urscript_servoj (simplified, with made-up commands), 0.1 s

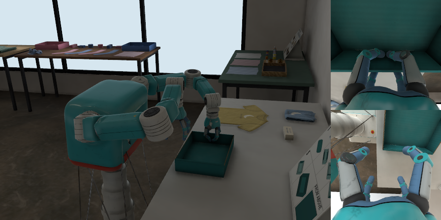R joints 100 38 -62 113 -74 98 -41, 346 -54 184, 1 0 -100, 75 -66 1, 92, tips 0 -53 123, 53 0 123, 0 53 123, -52 0 124. L joints 79 60 -74 108 -92 86 -72, 450 241 29, -1 5 -100, -71 -70 -2, 12, tips 0 11 121, 12 0 120, 0 -14 120, -15 0 121. Torso joints 345. Base. Camera 689 -1294 781, -28 89 -35, 96 28 -4
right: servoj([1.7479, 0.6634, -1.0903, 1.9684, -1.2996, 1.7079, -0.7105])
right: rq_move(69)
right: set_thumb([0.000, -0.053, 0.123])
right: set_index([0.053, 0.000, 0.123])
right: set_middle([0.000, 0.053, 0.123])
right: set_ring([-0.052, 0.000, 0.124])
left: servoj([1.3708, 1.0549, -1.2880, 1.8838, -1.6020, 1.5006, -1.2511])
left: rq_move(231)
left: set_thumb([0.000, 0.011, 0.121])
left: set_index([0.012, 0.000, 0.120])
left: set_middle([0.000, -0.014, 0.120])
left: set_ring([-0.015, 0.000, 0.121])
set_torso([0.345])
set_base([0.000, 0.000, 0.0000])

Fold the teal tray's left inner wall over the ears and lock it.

right: servoj([1.7649, 0.6697, -1.0983, 1.9664, -1.2834, 1.7007, -0.5572])
right: rq_move(70)
right: set_thumb([0.000, -0.052, 0.123])
right: set_middle([0.000, 0.052, 0.123])
left: servoj([1.3683, 1.0593, -1.2872, 1.8487, -1.6014, 1.4992, -1.2901])
left: rq_move(255)
left: set_thumb([0.000, 0.003, 0.117])
left: set_index([0.005, 0.000, 0.117])
left: set_middle([-0.002, -0.005, 0.115])
left: set_ring([-0.005, 0.000, 0.116])
